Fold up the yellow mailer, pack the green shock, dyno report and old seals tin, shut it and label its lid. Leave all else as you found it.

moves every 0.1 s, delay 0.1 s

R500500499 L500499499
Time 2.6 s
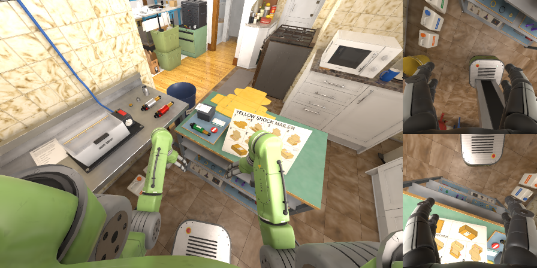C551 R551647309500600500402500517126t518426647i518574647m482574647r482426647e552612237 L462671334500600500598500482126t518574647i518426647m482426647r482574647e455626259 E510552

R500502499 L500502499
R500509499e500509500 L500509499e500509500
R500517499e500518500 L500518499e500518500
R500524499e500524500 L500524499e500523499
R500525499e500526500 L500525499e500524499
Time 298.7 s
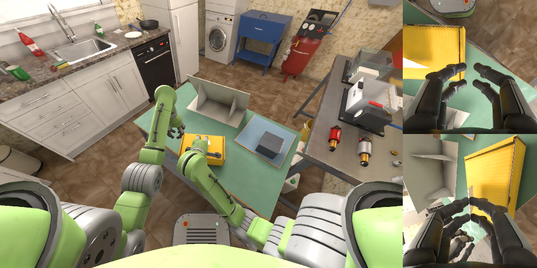C554 R504639338513567573487574434000t518493646i518505646m482506645r482495645e543642252 L468645358500600500400500510012t519514647i518486646m482487646r482514646e458603284 E500554

L501499499
hold
R501499499
hold
R501503503e503494498 L507499500497500500500
R502511512 L523498501490500501500
R504519515 L537497502484500502500
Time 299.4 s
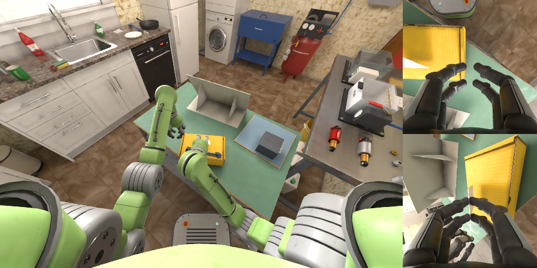C554 R504640339514567573487574434000t518493646i518505646m482506645r482495645e543642252 L470646358500600498400500510012t519514647i518486646m482487646r482514646e458602285 E500554

R503523507500499500500 L543497502482500502500
R501522496 L544496502483500501500e524468540
R500519490e506503494 L545498501484500501500e526477538
R500516489e511500491 L545503499488500501500e526490532
R499514490e510498492 L546511496494500500500e525506518
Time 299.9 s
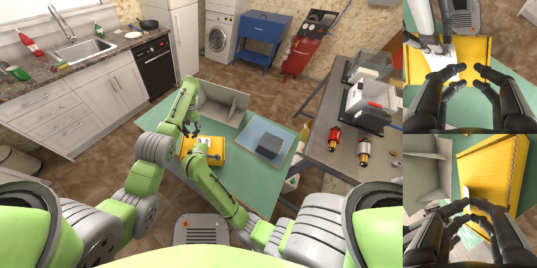C554 R504651341513567573488574434000t518493646i518505646m482506645r482495645e547643249 L491645357497595468400500510012t519514647i518486647m482487646r482514646e470586303 E500554

R499511492e507499494 L539515495e520515507
Re503501498 L522510496
hold
R499500499 L499500500
hold
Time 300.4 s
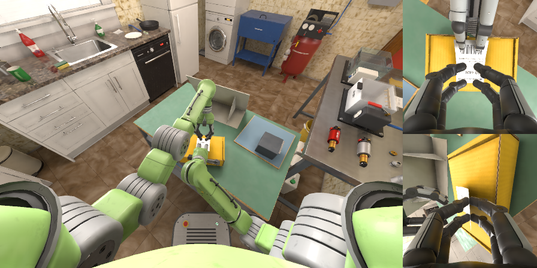C554 R504656338513567573488574434000t518493646i518505646m482506645r482495645e550643246 L506650356496592462400500510012t519514647i518486647m482487646r482514646e478589309 E500554

hold
L500514499
L500527499
L500527498
L499517499
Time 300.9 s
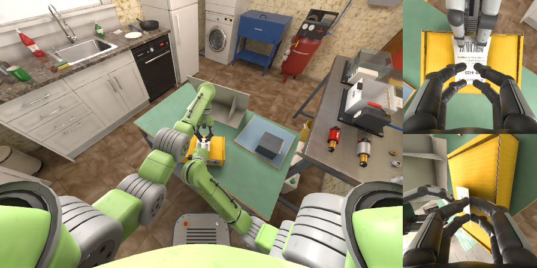C554 R504656338513567573488574434000t518493646i518505646m482506645r482495645e550643246 L506656356496593462400500510012t519514647i518486647m482487646r482514646e478594309 E500554

L499508499
Lm500499501r500501501
hold
Lr500502502
R500500500 Lm500498502
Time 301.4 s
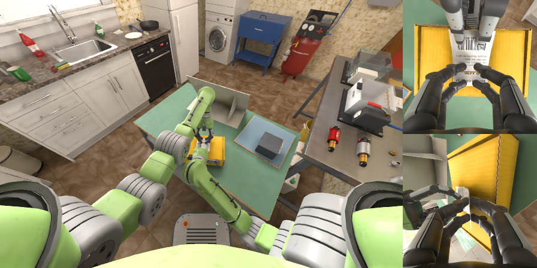C554 R504656339513567573488574434000t518493646i518505646m482506645r482495645e550643247 L506660357497593463400500510012t519514647i518486647m482487645r482513645e479597309 E500554

Rt500513493i500484492m500485492r500514493
Lr500503502
Lm500497502
Rt500511494i500486493m500487493r500512494
Rt500505498i500494498m500494498r500505498
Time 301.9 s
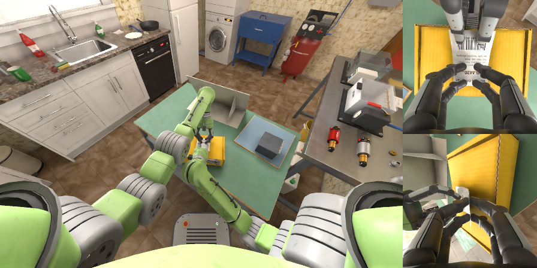C554 R504656339513567573488574434000t518493646i518504646m482506645r482495645e550643247 L506659357497593464400500510012t519514647i518486647m482487646r482513646e479597309 E500554

Rt500499500i500501500m500501500r500499500 Lr500504502
Rt500498500i500502500m500502500r500498500 Lm500496502
Rt500498500i500503500m500502500r500498500
Rt500498500i500503500m500502500r500498500
Rt500496500i500505500m500504500r500496500 Lm500495502
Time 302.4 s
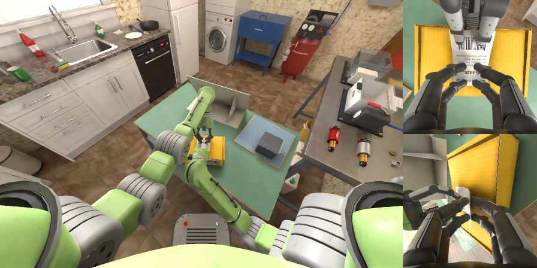C554 R504656339513567573488574434000t518491646i518507646m482509646r482492645e550643247 L506659357497593464400500510012t519514647i518486647m482487646r482513646e478597310 E500554

Rt500495500i500510500m500506500r500494500 Lr500505502
Rt500495500i500511500m500505501r500494501 Lr500505503
Ri500509500m500504501 Lm500494503
Rr500497501 Lr500506503
hold
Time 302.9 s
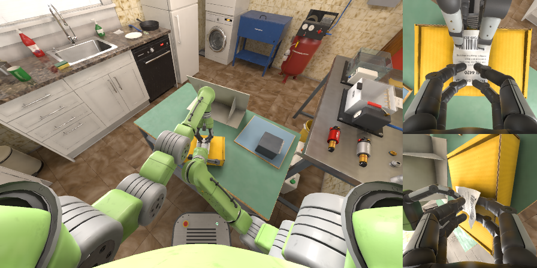C554 R504656339513567573488574434018t518485646i518519647m482515646r482486646e550643247 L506659357497593464400500510012t519514647i518486647m482487646r482512646e479597309 E500554

hold
Ri500500499
R500499498i500499500 Lm500493502r500507502
R500499493i500499500
R501498486i500498500 Lr500508502
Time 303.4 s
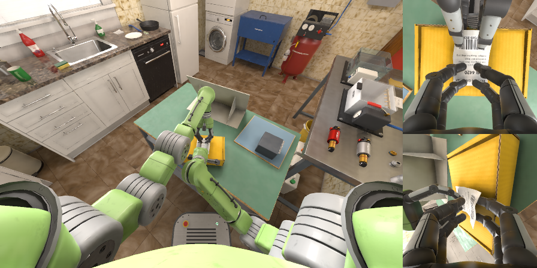C554 R504656339513567573488575434018t518484646i518519647m482516647r482484647e550643247 L506659357497593464400500510012t519514647i518486647m482487646r482513646e479597309 E500554

R509494478497501500500 Lr500508503
R518488472494501501500
R531484481493500501500i500500499 Lm500495502
R542484497492500501500
R549485508491500501500i500499500
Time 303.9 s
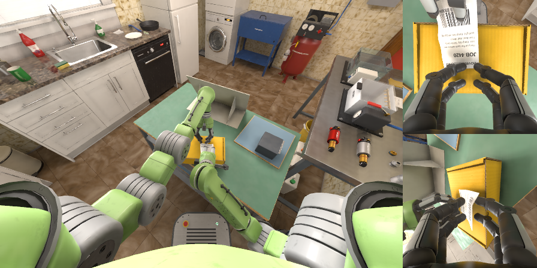C554 R514651330511572568487569429016t518484646i518517646m482516647r482484647e556643242 L506659358497593464400500510012t519514647i518486647m482485647r482515647e478597309 E500554

R550487513491501501500 Lm500495502r500505502
R550488514492501501500
R551487515494500501500 Lm500496502
R551487514495500500500
R549488514495501500500 Lr500504502
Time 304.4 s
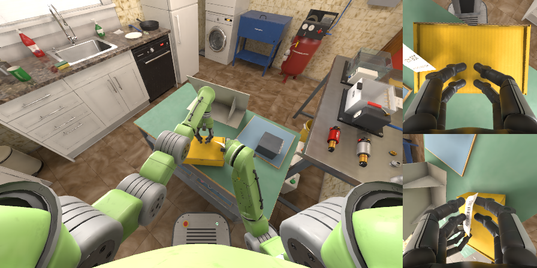C554 R541645336509581557485558420015t518484646i518516646m482516647r482484647e553641241 L506659358497593464400500510012t519514647i518486647m482485647r482515647e478597309 E500554

R534491510496501500500
R514496504i500500501 Lm500496502
hold
Lr500503502
hold
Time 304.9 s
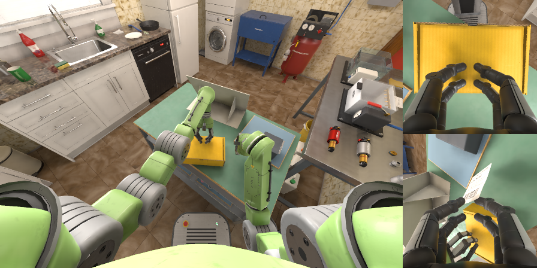C554 R552642339509584554485554417016t518484646i518516647m482516647r482484647e551639247 L506659358497593464400500510012t519514647i518486647m482485647r482515647e478597309 E500554

Lm500497501
Lr500503501
R499500500i500500499 Lr500502501
hold
R499500500
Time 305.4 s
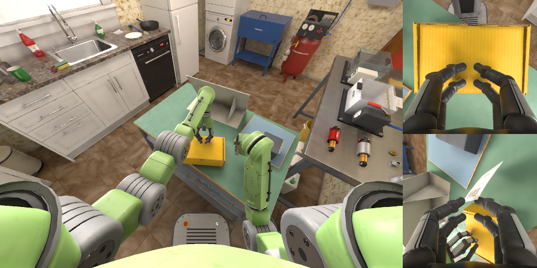C554 R552642339509584554485554417015t518484646i518516647m482516647r482484647e551639247 L506659358497593464400500510012t519514647i518486647m482485647r482515647e478597309 E500554

Lm500498501
hold
Lr500501501
hold
hold
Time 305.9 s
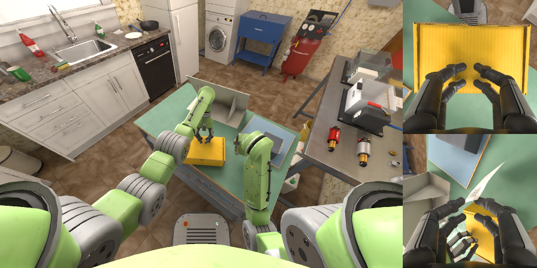C554 R552642339509584554485554417016t518484646i518516646m482516647r482484647e551639247 L506659358497593464400500510012t519514647i518486647m482485647r482515647e478597309 E500554

hold
Lm500499501r500500501
hold
hold
Ri500500501
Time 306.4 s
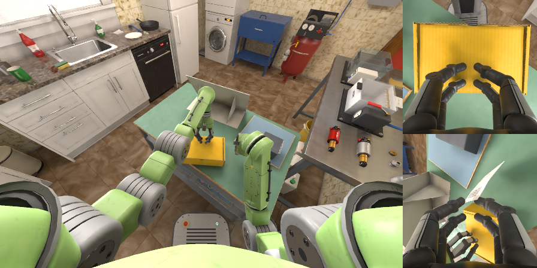C554 R552642339509584554485554417016t518484646i518516646m482516647r482484647e551639247 L506659358497593464400500510012t519514647i518486647m482485647r482515647e478597309 E500554

R499495500 L499501497
R498485500 L498490497m500500501
R496476500500499500500 L494481498500500500500r500500501
R493473500500497500500 L487479501503500500500m500501499r500499499
R488475499500495501500i500500499 L480485502505499500500m500501499
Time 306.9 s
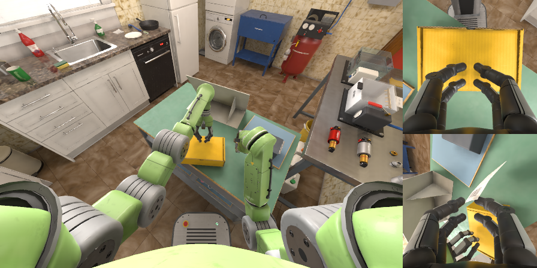C554 R551636339509584554485554417016t518484646i518516647m482516647r482484647e550637250 L504654357496593464400500510012t519514647i518486647m482485648r482515648e478594308 E500554

R483479500500492501500 L475489504506499499500m500501499
R479483502500489500500 L473492506506500499500
R476487504500487500500 L472493506506500500500
R474492504501487500500 L473493506506500500500e486501492
R473496503501488500500 L473493506507500500500e486499491
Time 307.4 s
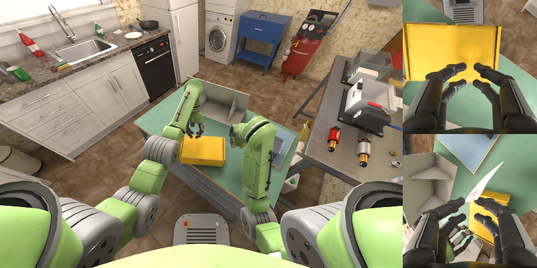C554 R541627341499584554500554416016t518484646i518516646m482516647r482484647e549632257 L492650361498597475400500509012t519514647i518486647m482486647r482514647e471595303 E500554

R473498503500488500500 L473493505506499500500
R473500503500488500500 L472495503504499500500e487500495
R472500504500487501500 L472496503502500500500e488499498
R472500504500488501500 L472497502e488500500
R473500504501488500500 L472498501e488501500
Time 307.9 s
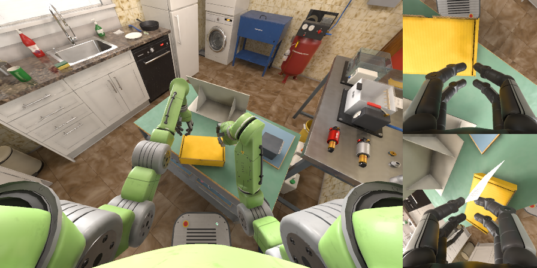C554 R526627344487584552519554418016t518484646i518516646m482516647r482484647e547632261 L477648364499599483400500508012t519514647i518486647m482486647r482514647e464596300 E500554

R473500504501488500500 L471499501e488500501
R473499503500488501500i500500501 L471498501e488499501
R473499503500487501500 L472498501e489498501
R473500503500487500500 L477498500e491497501
R473500504501488500500i500499500 L487498500e495496501
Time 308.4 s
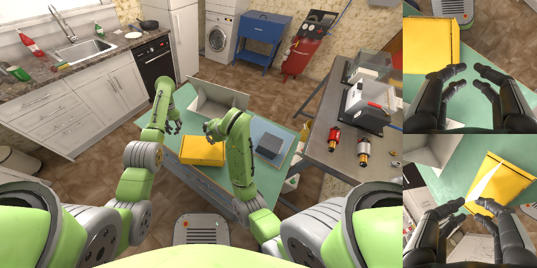C554 R511627346475584548537554424016t518484646i518516647m482516647r482484647e544631266 L462647365499598482400501508012t519514647i518486647m482486647r482514647e457595299 E500554

R473499504501488501500
R474500504500488501500
R474499504500488501500
R473500504500488500500i500500499
R477500502500490500500
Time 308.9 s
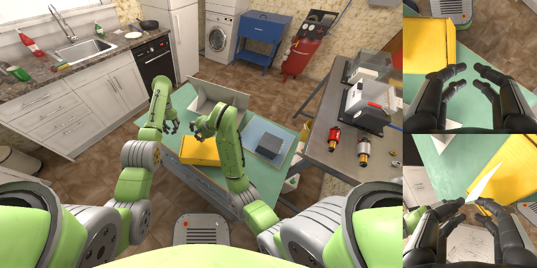C554 R496627349465584542552554434015t518484646i518516647m482516647r482484647e540629272 L460646365499598482400500508012t519514647i518486647m482486647r482514647e456594299 E500554

R488499501501494501500
R497498499501498501500
hold
hold
hold
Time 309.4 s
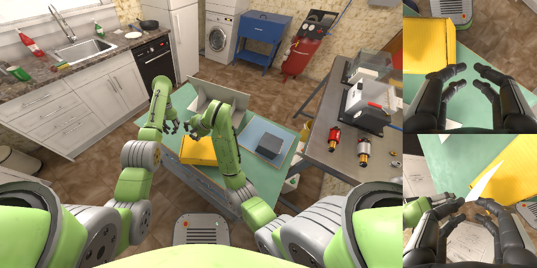C554 R491627349462584539557555438015t518484646i518516646m482516647r482484647e538628275 L460646365499598482400500508012t519514647i518486647m482486647r482514647e456594299 E500554

hold
R501500499
R502499499
Ri500501501
hold
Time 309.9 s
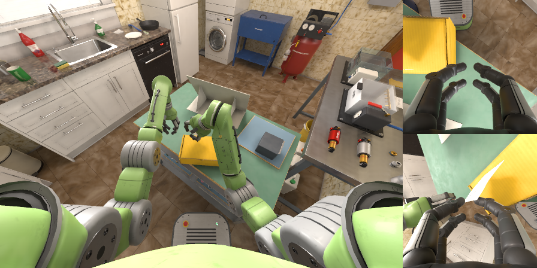C554 R492627349462584539557555438015t518484646i518516646m482516647r482484647e538629275 L460646365499598482400500508012t519514647i518486647m482486647r482514647e456594299 E500554

hold
R500500499
hold
hold
Ri500499499
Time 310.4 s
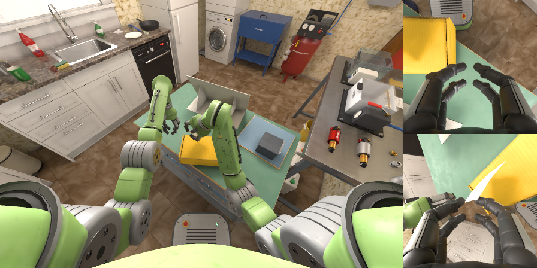C554 R492627349462584539557555438016t518484646i518517647m482516647r482484647e538629275 L460646365499598482400500508012t519514647i518486647m482486647r482514647e456594299 E500554

hold
R500500499
R499506500
R499511501
R503511500
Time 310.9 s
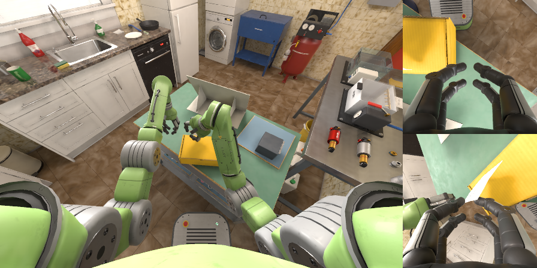C554 R492629350462584539557554438015t518484646i518516646m482516647r482484647e538629274 L460646365499598482400500508012t519514647i518486647m482486647r482514647e456594299 E500554

R509509498
R515506497
R520504496
R521506495
R520507494i500500501
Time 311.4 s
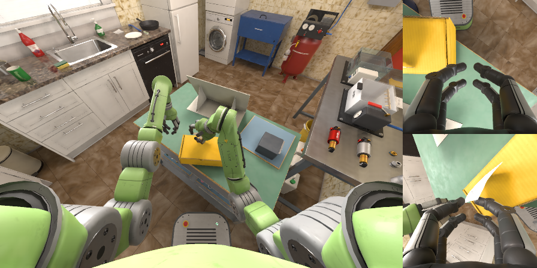C554 R497633349462584539557555438015t518484646i518516646m482516647r482484647e541632271 L460646365499598482400500508012t519514647i518486647m482486647r482514647e456594299 E500554

R519509493
R517510492
R511512489
R504512485i500500499
R501513483
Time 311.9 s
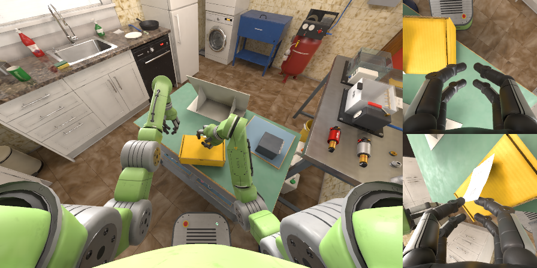C554 R506638345462584539557555438015t518484646i518516647m482516647r482484647e546635264 L460646365499598482400500508012t519514647i518486647m482486647r482514647e456594299 E500554

R499513484
R499509490
hold
hold
hold
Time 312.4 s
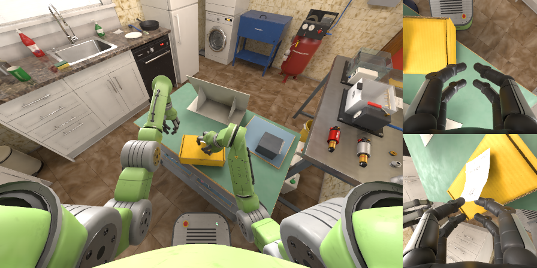C554 R506643340462584539557555438015t518484646i518516646m482516647r482484647e547638257 L460646365499598482400500508012t519514647i518486647m482486647r482514647e456594300 E500554

hold
hold
R498499497500495500500i500501501
R497499495500490500500
R496499495500487500500
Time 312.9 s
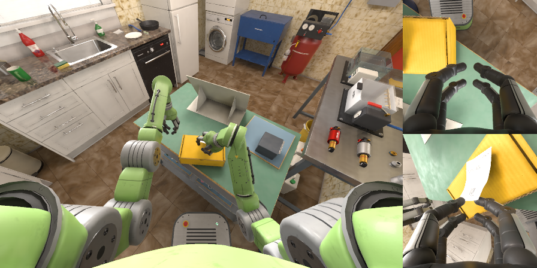C554 R505643339460584537560554441016t518484646i518516647m482516647r482484647e547637257 L460646365499598482400500508012t519514647i518486647m482486647r482514647e456594300 E500554

R496499496500487500500
R495499496500487500500
R496499496500487500500i500499500
R496500496500488500500
R497502495500489501500i500499499
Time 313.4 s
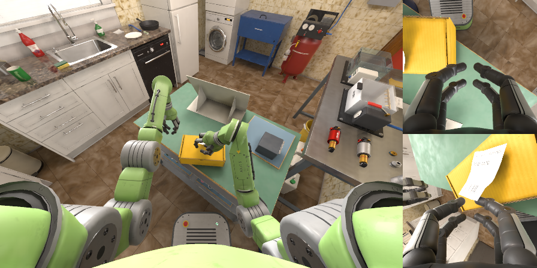C554 R503643337453584527572554457016t518484646i518517647m482516647r482484647e547636260 L460646365499598482400500508012t519514647i518486647m482486647r482514647e456594300 E500554

R500508494
R503513494500498500500
R505515494
R506516494
R506515495
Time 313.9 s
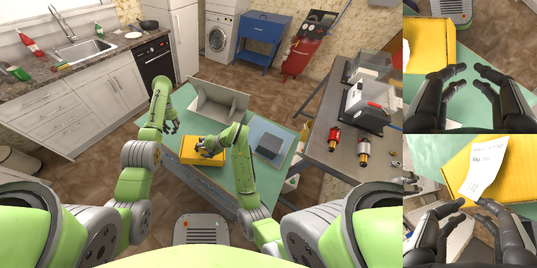C554 R503649335451584523575554463015t518484646i518516646m482516647r482484647e548637257 L460646365499598482400500508012t519514647i518486647m482486647r482514647e456594300 E500554

R506513496
R503507497
R501502498
Ri500501501
hold
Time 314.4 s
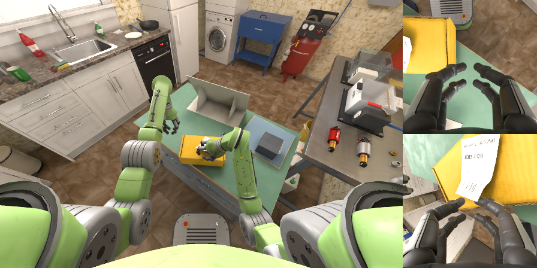C554 R505653333451584523575554462015t518484646i518516646m482516647r482484647e549639253 L460646365499598482400500508012t519514647i518486647m482486647r482514647e456594300 E500554

R501500499
R504500497
R507500495
R509500495i500499500
R510500495
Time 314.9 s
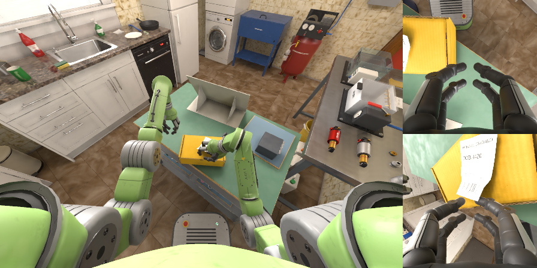C554 R507653332451584523575554463016t518484646i518517647m482516647r482484647e550639252 L460646365499598482400500508012t519514647i518486647m482486647r482514647e456594300 E500554

R510500496
R510501497i500500499
R510501497i500500499
R509501496
R506500497
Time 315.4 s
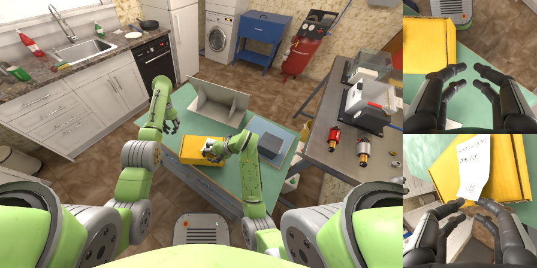C554 R512654331451584523575555462015t518484646i518516646m482516647r482484647e550639250 L460646365499598482400500508012t519514647i518486647m482486647r482514647e456594300 E500554

hold
hold
hold
hold
R498493502i500500501
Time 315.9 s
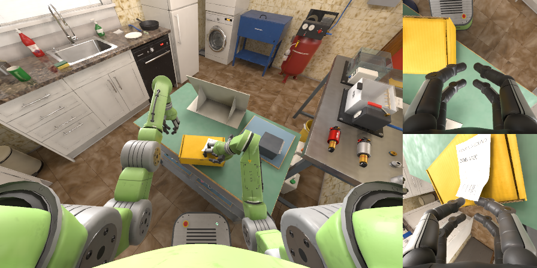C554 R513654331451584523575554462015t518484646i518516646m482516647r482484647e551639249 L460646365499598482400500508012t519514647i518486647m482486647r482514647e456594300 E500554

R496486504
R494483505
R493485504
R490487504501498500500
R488489503501497500500
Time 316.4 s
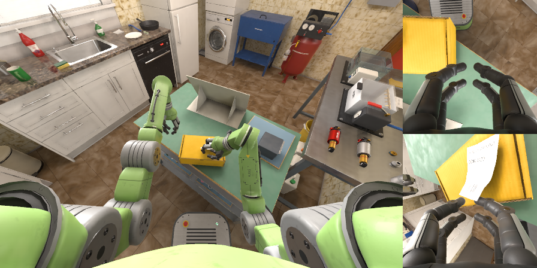C554 R511647333451584523575554463015t518484646i518516647m482516647r482484647e550637254 L460646365499598482400500508012t519514647i518486647m482486647r482514647e456594300 E500554

R486492503500497500500
R484494503500497500500
R483497502i500500499
R484498501
R490499500
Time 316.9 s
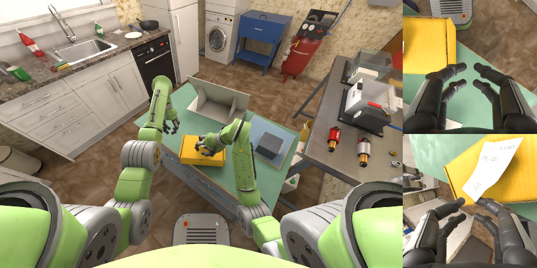C554 R502644335450584521577554466015t518484646i518516647m482516647r482484647e548636260 L460646365499598482400500508012t519514647i518486647m482486647r482514647e456594300 E500554

hold
hold
Ri500501500
R500499499
R499494500
